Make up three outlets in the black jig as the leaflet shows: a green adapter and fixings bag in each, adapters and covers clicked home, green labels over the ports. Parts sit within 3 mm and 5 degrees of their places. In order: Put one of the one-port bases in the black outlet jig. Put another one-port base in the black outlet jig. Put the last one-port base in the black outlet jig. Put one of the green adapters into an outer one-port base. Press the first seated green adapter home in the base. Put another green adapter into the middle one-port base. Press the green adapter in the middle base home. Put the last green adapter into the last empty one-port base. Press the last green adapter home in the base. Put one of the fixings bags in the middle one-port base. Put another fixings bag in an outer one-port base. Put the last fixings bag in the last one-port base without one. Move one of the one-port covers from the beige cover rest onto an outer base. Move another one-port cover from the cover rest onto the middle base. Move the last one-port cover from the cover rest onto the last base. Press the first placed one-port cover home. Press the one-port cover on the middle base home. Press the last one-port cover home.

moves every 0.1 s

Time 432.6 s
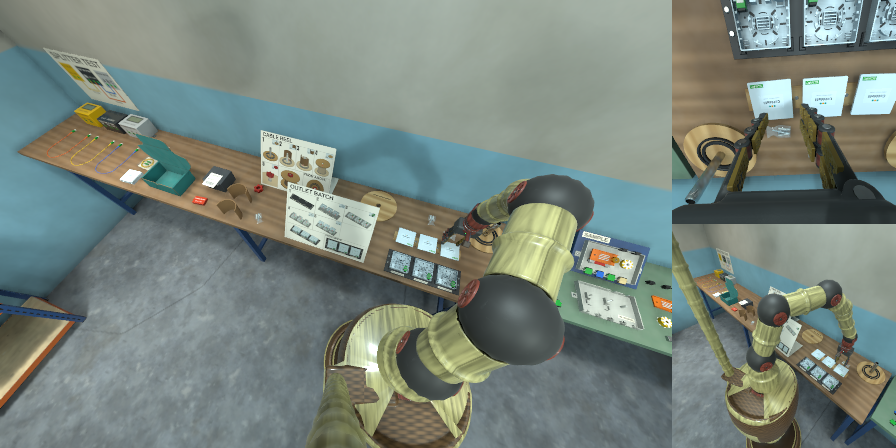C560 R633732366504600508407500536052e592580306

R493490558497501502500
R493490558497500502500
R493490558498500501500
R493491556498501501500
R493491552498501501500
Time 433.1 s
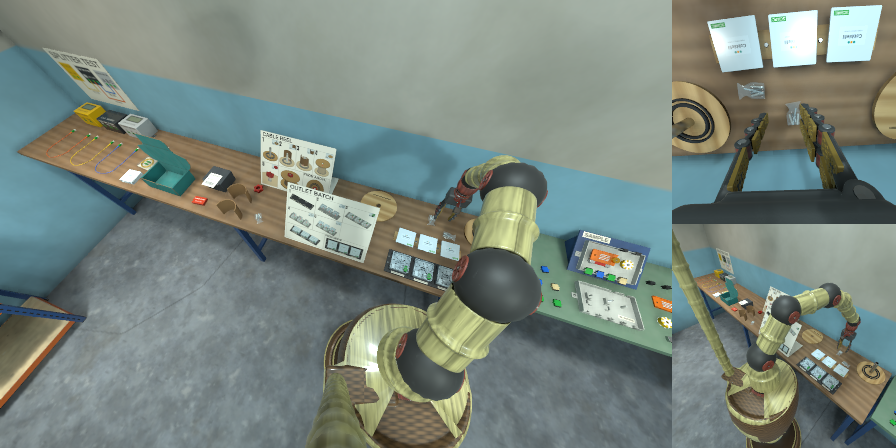C560 R630728397501600501407500537052e590590323

R494492546498501501500
R496494527
R498497508
Re501510501
hold
